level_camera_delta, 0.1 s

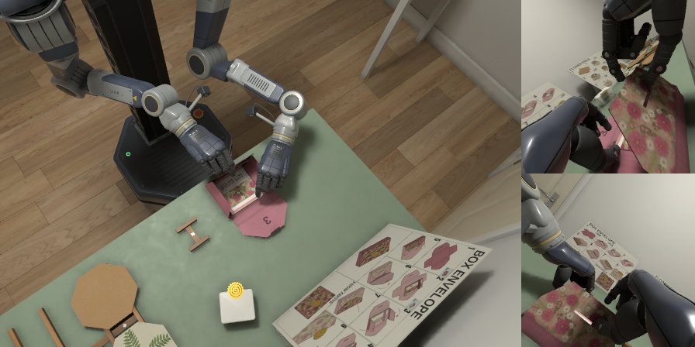R -11 890 369, 44 79 -43, 57 -61 -54, 14, tips 15 26 125, 15 68 125, 6 44 75, -10 41 66, -21 39 59. L 80 949 343, -16 86 -48, 27 51 82, 14, tips 15 -27 124, 15 -68 125, 6 -43 74, -10 -40 66, -22 -39 60. Base. Camera 985, 8 92 38, 100 -8 0

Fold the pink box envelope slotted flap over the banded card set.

R503510479494514493499t499500500i499500500m500500501r500500500l500500500 L500511501501500501521t499522502i500500500m500500500r500500500l500500500 B500500500
